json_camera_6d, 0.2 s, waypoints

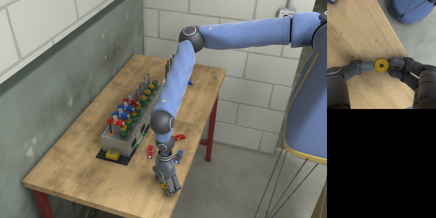R 7 342 1493, 0 81 59, 54 50 -68, 35, tips 0 -29 158, 15 28 160, -15 28 159. Base. Camera 1162, 0 -80 -60
{"arm": {"position": [0.007, 0.342, 1.493], "rotation": [0.839, -0.323, 0.438, 0.545, 0.496, -0.676], "gripper": 0.035, "thumb": [0.000, -0.029, 0.158], "index": [0.015, 0.028, 0.160], "middle": [-0.015, 0.028, 0.159]}, "base": [0.000, 0.000, 0.000]}

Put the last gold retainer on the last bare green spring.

{"arm": {"position": [0.008, 0.343, 1.495], "rotation": [0.839, -0.323, 0.438, 0.544, 0.497, -0.676], "gripper": 0.030, "thumb": [0.000, -0.024, 0.159], "index": [0.015, 0.024, 0.161], "middle": [-0.015, 0.024, 0.161]}, "base": [0.000, 0.000, 0.000]}
